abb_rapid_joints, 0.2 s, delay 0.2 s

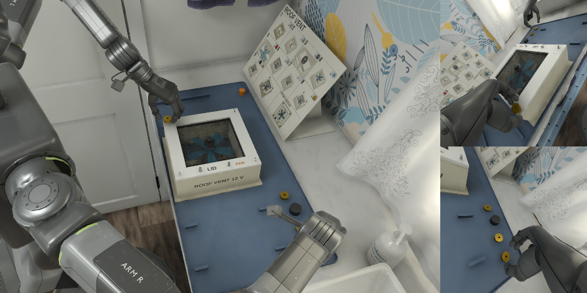R joints 97 80 -113 93 96 -37 -8, 470 -459 49, 0 0 -100, 95 30 0, 38, tips 15 20 124, 24 73 126, 7 73 125, -10 40 66, -21 39 59. L joints 128 34 -137 127 63 -27 60, 383 71 119, 0 0 -100, -68 73 0, 30, tips 15 -24 125, 24 -69 125, 7 -69 125, -10 -40 66, -22 -39 59. Torso joints 348. Base. Camera 38 -630 822, 42 53 -74, 80 -61 2
T_ROB_R: MoveAbsJ [97.5,80.4,-112.9,92.6,95.5,-37.2,-8.5], vmax, fine, tool0;
T_ROB_R: g_MoveTo 37.7;
T_ROB_R: Set_thumb [14.8,20.4,124.2];
T_ROB_R: Set_index [23.7,73.2,125.8];
T_ROB_R: Set_middle [6.7,73.0,125.1];
T_ROB_R: Set_ring [-10.0,40.0,65.8];
T_ROB_R: Set_little [-21.4,39.2,59.5];
T_ROB_L: MoveAbsJ [127.8,34.2,-136.8,127.3,63.5,-27.0,60.4], vmax, fine, tool0;
T_ROB_L: g_MoveTo 30.1;
T_ROB_L: Set_thumb [14.8,-23.9,124.5];
T_ROB_L: Set_index [24.0,-69.4,125.4];
T_ROB_L: Set_middle [6.8,-68.7,125.3];
T_ROB_L: Set_ring [-9.7,-40.2,65.8];
T_ROB_L: Set_little [-21.6,-39.0,59.2];
Set_torso [347.7];
Set_base [0.0,0.0,0.0];

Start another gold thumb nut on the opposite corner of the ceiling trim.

T_ROB_R: MoveAbsJ [97.6,80.5,-112.8,92.6,95.7,-37.4,-8.7], vmax, fine, tool0;
T_ROB_R: g_MoveTo 37.5;
T_ROB_R: Set_thumb [14.6,20.2,124.2];
T_ROB_R: Set_index [24.3,73.4,125.3];
T_ROB_R: Set_middle [6.7,72.8,124.6];
T_ROB_R: Set_ring [-10.0,40.0,66.0];
T_ROB_R: Set_little [-21.2,39.3,59.6];
T_ROB_L: MoveAbsJ [120.6,25.7,-123.5,130.7,59.0,-67.1,111.9], vmax, fine, tool0;
T_ROB_L: g_MoveTo 30.5;
T_ROB_L: Set_thumb [14.7,-24.1,124.5];
T_ROB_L: Set_middle [6.9,-68.5,125.3];
T_ROB_L: Set_ring [-9.8,-40.3,65.9];
T_ROB_L: Set_little [-21.1,-39.3,59.1];
Set_torso [346.3];
Set_base [0.0,0.1,0.0];
